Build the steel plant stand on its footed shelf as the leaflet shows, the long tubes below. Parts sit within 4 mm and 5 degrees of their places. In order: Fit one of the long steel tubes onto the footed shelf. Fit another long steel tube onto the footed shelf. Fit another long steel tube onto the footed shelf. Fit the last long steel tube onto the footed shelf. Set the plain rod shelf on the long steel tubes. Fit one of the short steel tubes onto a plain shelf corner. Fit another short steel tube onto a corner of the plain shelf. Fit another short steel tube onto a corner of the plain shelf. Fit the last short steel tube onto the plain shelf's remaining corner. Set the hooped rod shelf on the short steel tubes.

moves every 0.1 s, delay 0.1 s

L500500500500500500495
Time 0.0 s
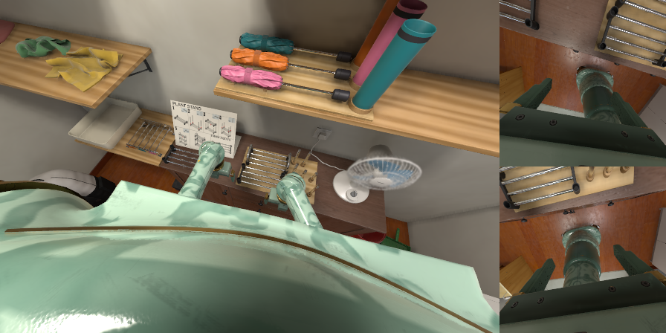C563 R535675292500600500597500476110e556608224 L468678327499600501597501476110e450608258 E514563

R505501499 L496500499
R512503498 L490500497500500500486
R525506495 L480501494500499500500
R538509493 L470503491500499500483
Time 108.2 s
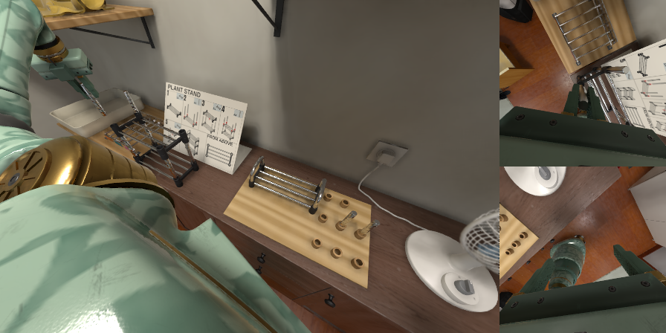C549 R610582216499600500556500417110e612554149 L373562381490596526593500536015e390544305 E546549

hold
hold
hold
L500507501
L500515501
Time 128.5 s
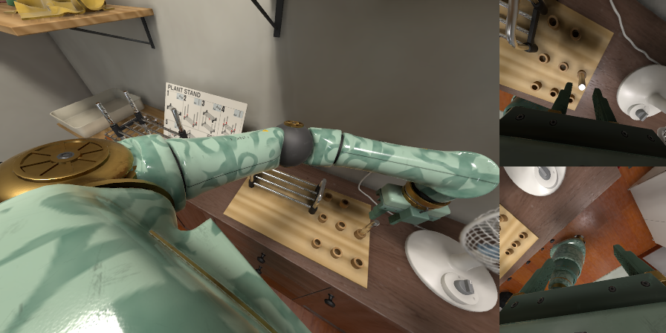C549 R610582216499600500556500417110e612554149 L594608296502600508596500471039e523554312 E546549

L499500500
L500500500500500500500
hold
hold
hold
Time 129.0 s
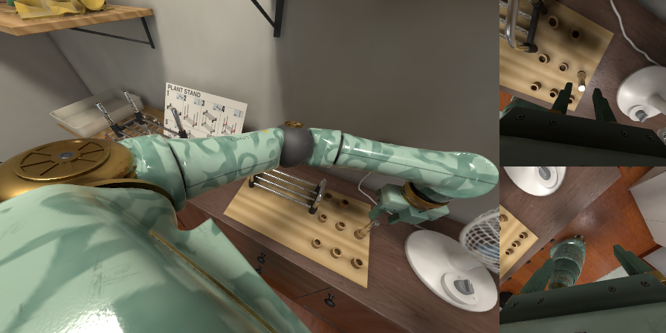C549 R610582216499600500556500417110e611554149 L594608297502600508596500472039e523554312 E546549

L499507500
L499515500500500500494
L500525500
L500531500500500500495
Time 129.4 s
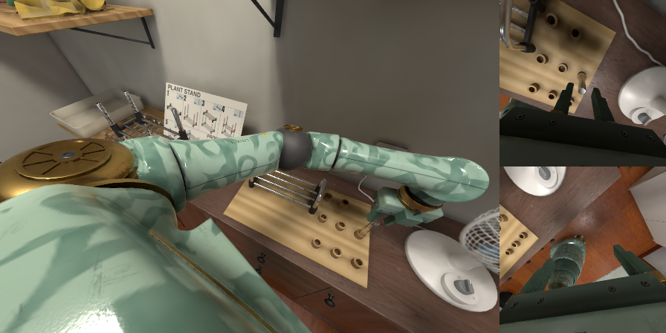C549 R610582216499600500556500417110e611554149 L594613297502600508596500472033e523556312 E546549

L499528500
L499520500
L499510500
hold
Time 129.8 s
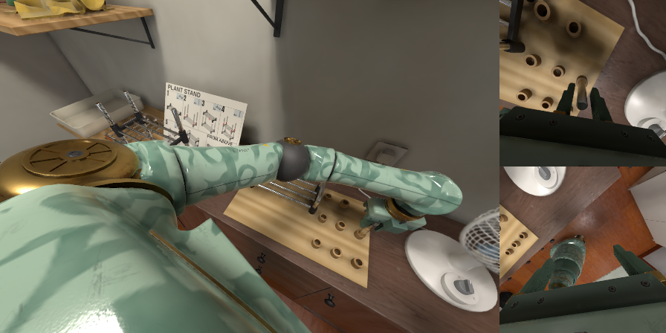C549 R610582216499600500556500417110e611554149 L594623297502600508596500472029e522562309 E546549

L500499500
L500499500500500500470
hold
hold
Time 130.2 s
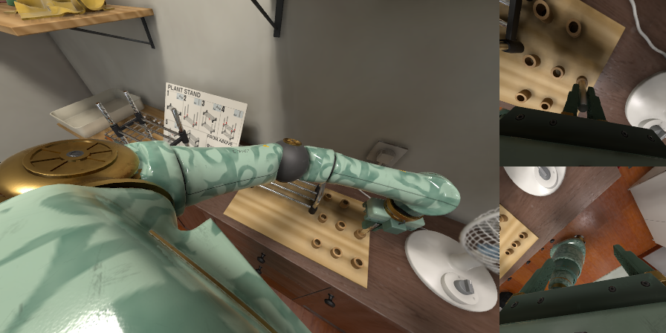C549 R610582216499600500556500417110e611554149 L594624297502600508596500472015e522562309 E546549

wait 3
L500491500
L499482500
L498474501
L495469502500501500500
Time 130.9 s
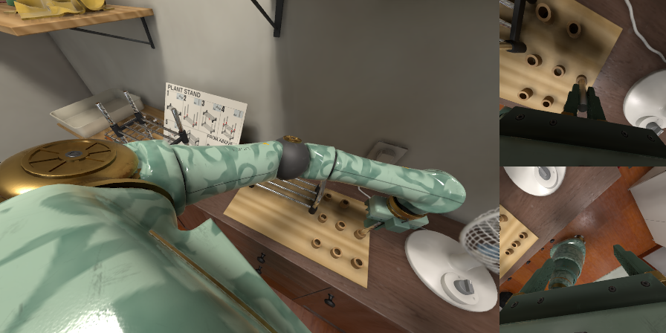C549 R610582216499600500556500417110e611554149 L593619297502600508596500472015e522559311 E546549

L487463508500502500500
L476460514500503500500
L465464519500503500500
L457472522500503501500
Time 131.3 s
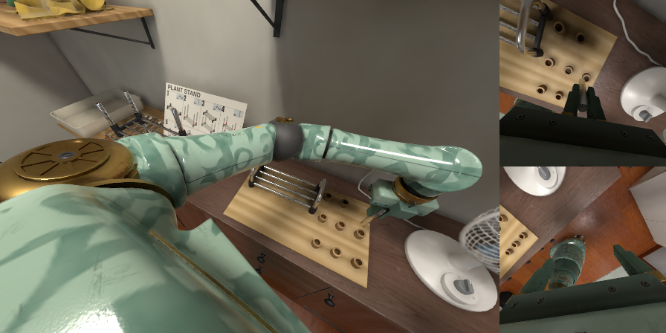C549 R610582216499600500556500417110e611554149 L586603301504600509595499469015e514552324 E546549

L453480524499504502500
L451485524499504502500
L449489524500504501500
L448491524500504501500e451497526
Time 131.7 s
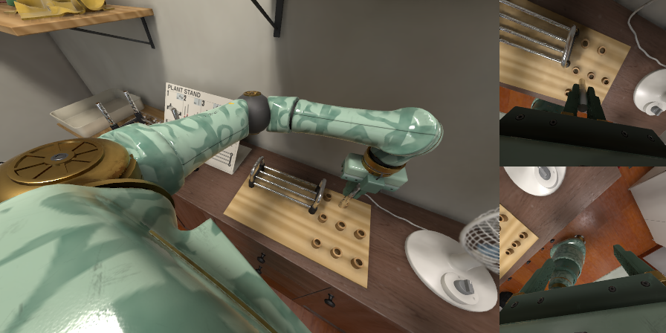C549 R610582216499600500556501417110e611554149 L566595311504600508593499463015e496547338 E546549

L449492524500504501500e451499521
L449494525500504501500
L448494524500505501500
L448494523499505501500
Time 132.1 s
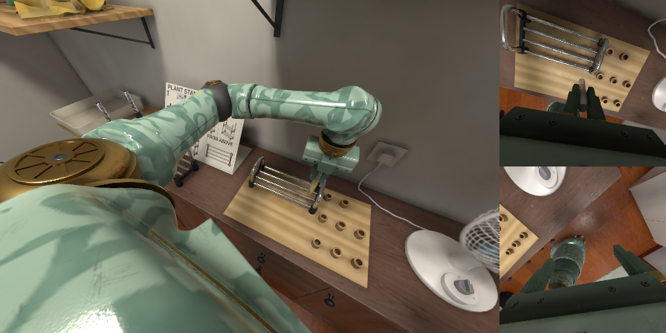C549 R610582216499600500556501417110e611554148 L544591322505600508591499458015e473546346 E546549

L448494523500505501500
L448494523500505501500e443499500
L448494523500505501500
L447494523500505501500
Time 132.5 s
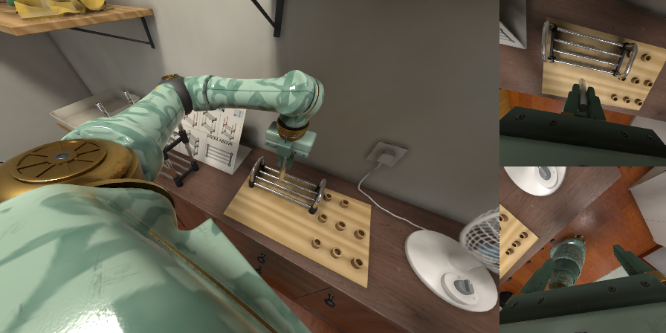C549 R610582216499600500556500417110e611554149 L525589330505600508587500451015e454545348 E546549

L447492521500505501500
L448490521500505500500
L448488520500505500500
L448486519500504501500
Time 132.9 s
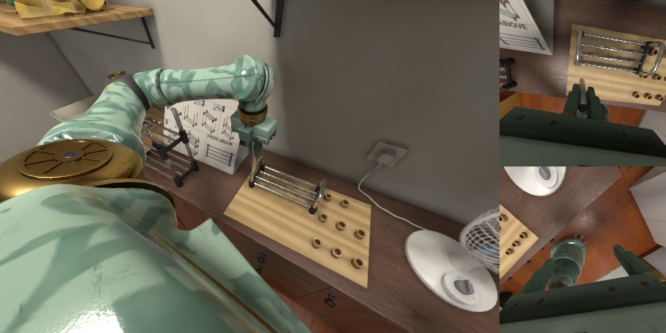C549 R610582216499600500556500417110e612554149 L500585341506600507583500444015e423539339 E546549

L449484517500504501500
L449481516500505500500
L450478515500505500500
L451475513500504500500
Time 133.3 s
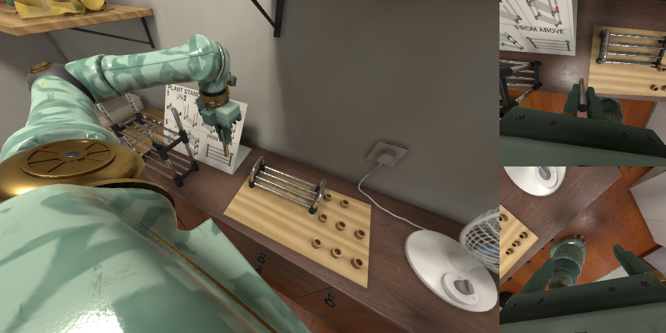C549 R610582216499600500556500417110e611554148 L481579347506600507579500439015e407533328 E546549

L452473510500504501500
L452472508500504501500e477492468
L452470505500504501500e480494469
L452471502500504500500e483494469
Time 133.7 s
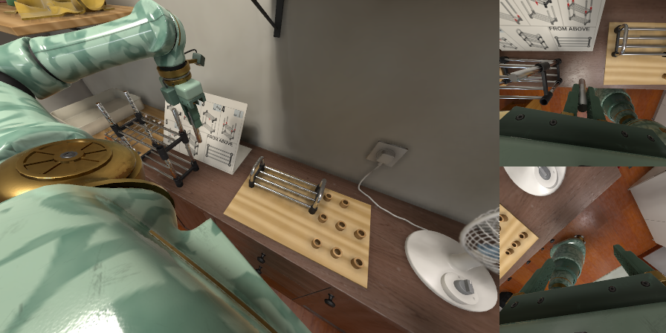C549 R610582216499600500556500417110e611554149 L457566352506600507575500434015e393526310 E546549

L451475498500503501500e484494467
L451482495500503501500e485497466
L457495493e487502468
L466508492500502501500e490509474
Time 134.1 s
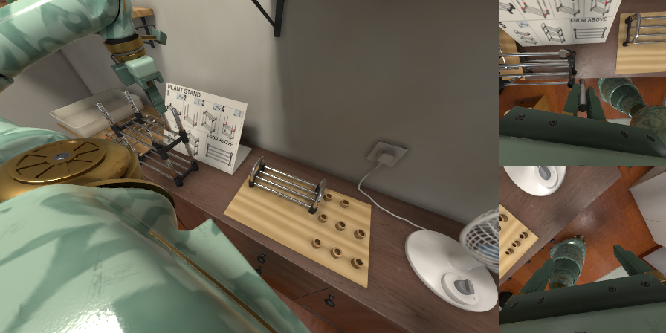C549 R610582216499600500556500417110e612554149 L437556351507600507571500430015e386525295 E546549

L480515495
L493515498
L499509500
L500503500500500500500
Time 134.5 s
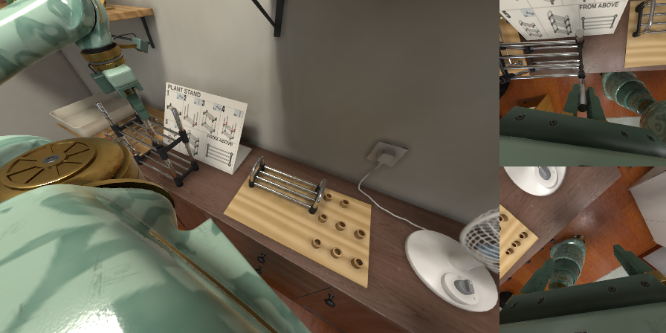C549 R610582216499600500556500417110e612554148 L429562349506600506570500429015e384529291 E546549

hold
hold
hold
L500506500
L500514499
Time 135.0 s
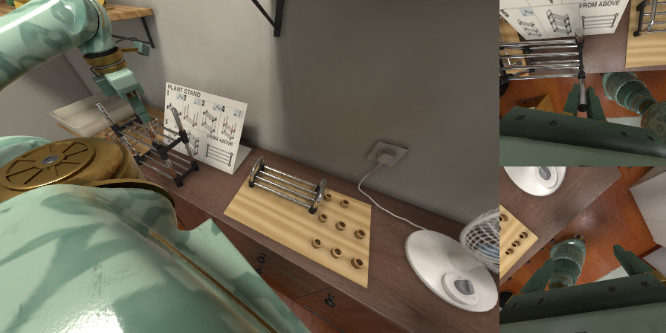C549 R610582216499600500556500417110e612554149 L429563349506600506570500429015e384529291 E546549

L499520499
L500522499e499515498
L500519500
L500515500
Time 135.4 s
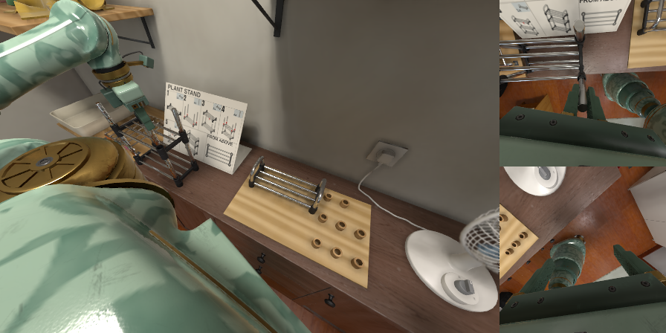C549 R610582216499600500556500417110e612554149 L430572349506600506570500429015e384535290 E546549

L500512499
L500511499
L499511500
L499510500
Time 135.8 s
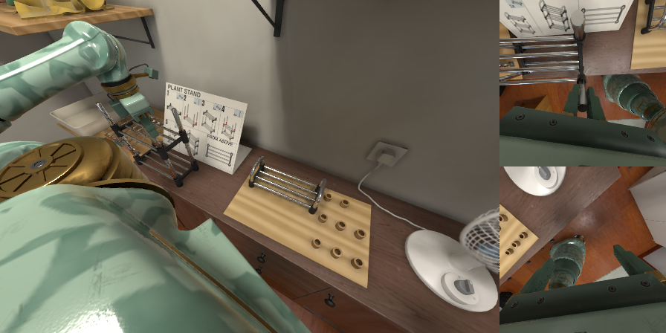C549 R610582216499600500556500417110e612554149 L429577349506600506570500429015e384537289 E546549

L500506500
hold
hold
hold
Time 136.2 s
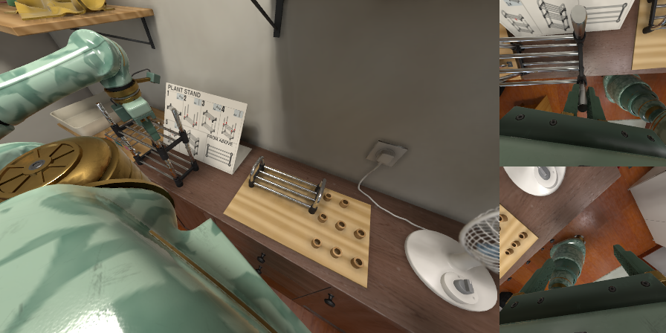C548 R610582216499600500556500417110e611554149 L429579349506600506570500429015e383537289 E546549

hold
hold
hold
hold
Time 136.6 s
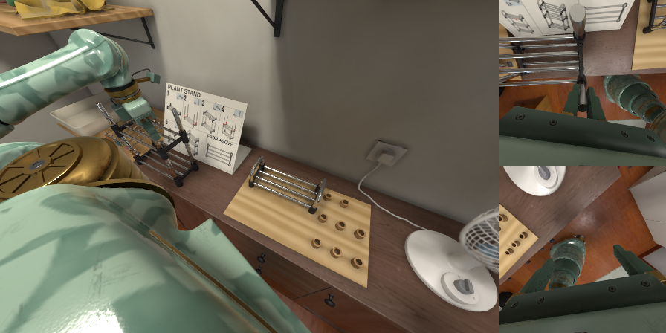C548 R610582216499600500556500417110e611554149 L429579349506600506570500429015e383537289 E546549

hold
hold
hold
hold
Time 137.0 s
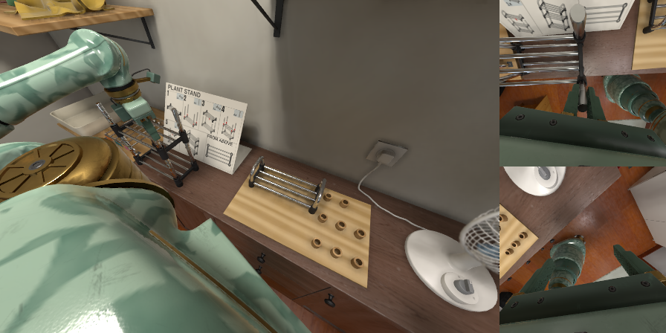C548 R610582216499600500556500417110e611554149 L429579349506600506570500429015e383537289 E546549

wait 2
L499502500500500500524
L499500500
Le500504500
hold
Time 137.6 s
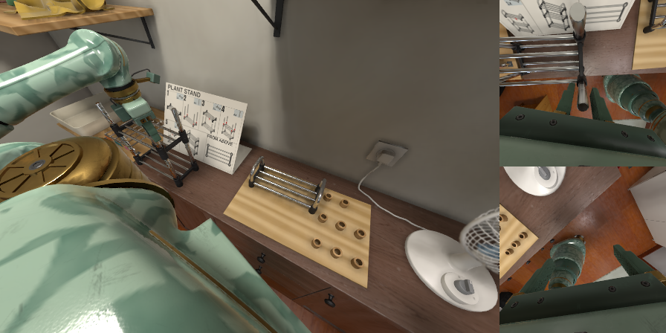C549 R610582216499600500556500417110e612554148 L429579349506600506570500429039e384538289 E546549

hold
hold
hold
hold
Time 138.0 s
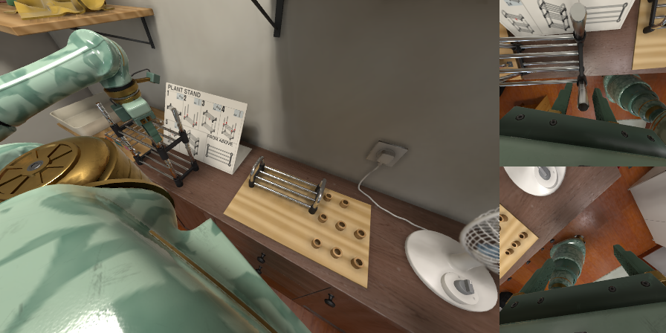C549 R610582216499600500556500417110e612554149 L429579349506600506570500429039e384538289 E546549

L501492501500501500500
L504483502500503500500
L513474506500506500500
L524470510499509501500e508485528
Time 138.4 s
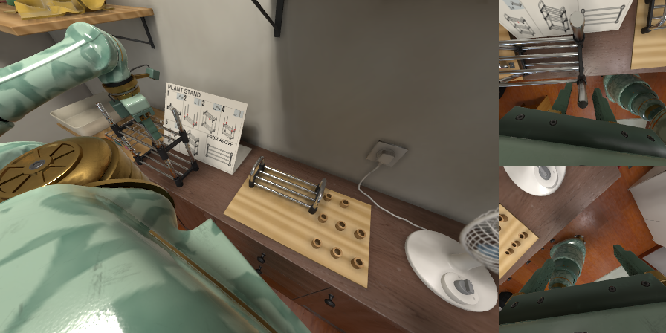C549 R610582216499600500556500417110e612554149 L431574350506600506568501427039e385534292 E546549

L537476510499511501500e514488538
L548485507500513501505e518491541
L554496501500515501500e520498541
L555503496500516501506
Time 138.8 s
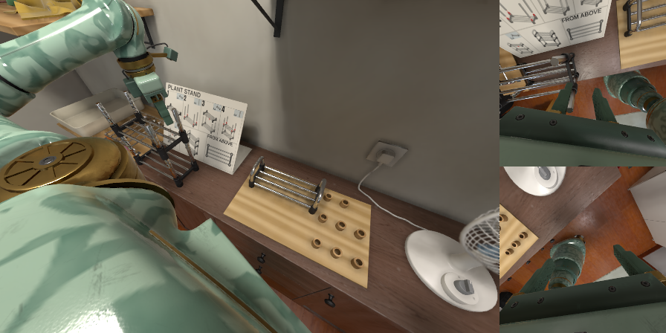C549 R610582216499600500556500417110e612554148 L448565353505600505554501416044e392530309 E546549

L553508494500516501500
L553511492500517500503
L553513492500517500500
L552513491500518501504
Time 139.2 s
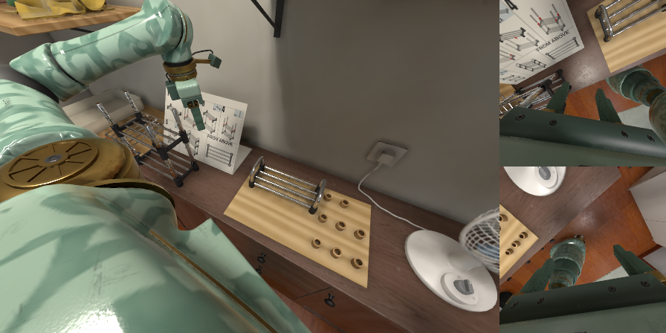C549 R610582216499600500556500417110e612554149 L468568351504600503535502406050e401531322 E546549

L552514491499518501500
L552515492499518501503
L552516492500518501500
L552516492500518500500
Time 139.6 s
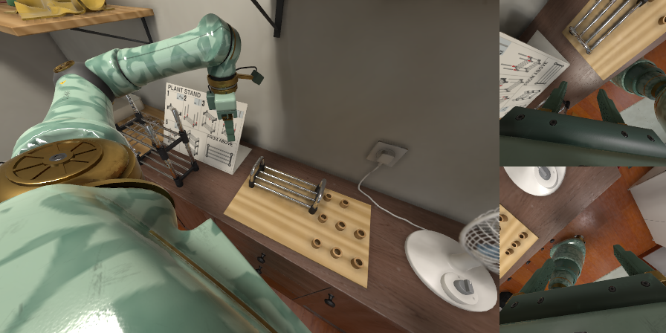C549 R610582216499600500556500417110e612554149 L491575347503600501509501400057e420536337 E546549

L551517493500517500500
L551518494500516500500
L550520496501516501500
L548523497501516501500e549515506
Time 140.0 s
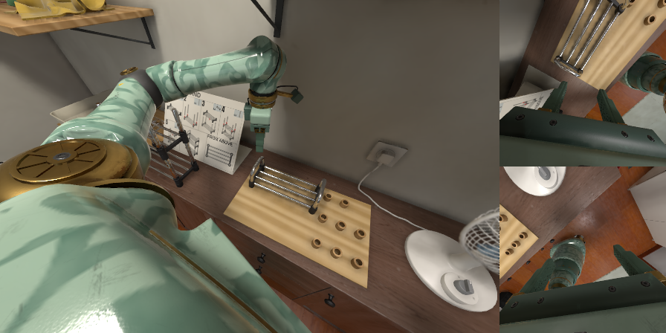C549 R610582216499600500556500417110e612554149 L514582344502600500483500401057e442542346 E546549

L545529497500514500500e544517502
L541533499500513500500e540524497
L530536500500511500500e528527494
L518535501501508499500
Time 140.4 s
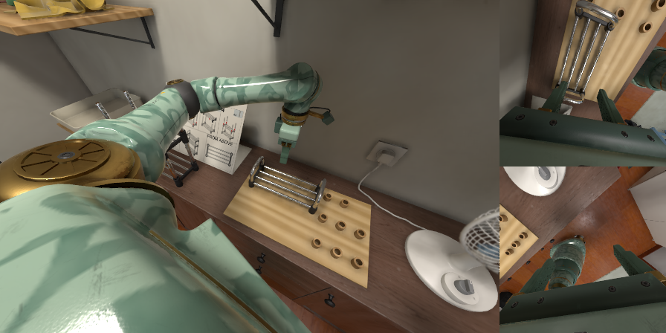C549 R610582216499600500556500417110e611554148 L535596342499600499460499408057e465552346 E546549

L507528502501505499500
L501518502
L499509501
hold
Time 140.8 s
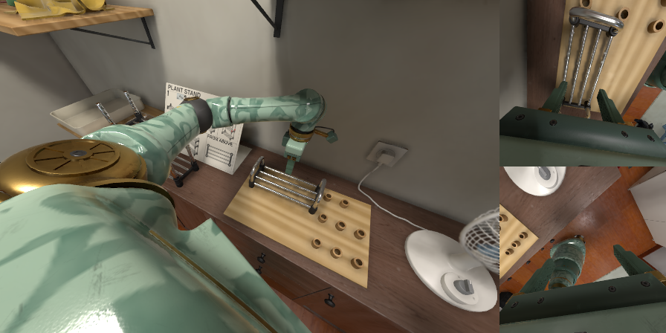C549 R610582216499600500556500417110e612554149 L539607343500600500454500411057e466558345 E546549

hold
hold
hold
L499506500
L499514500500501500500
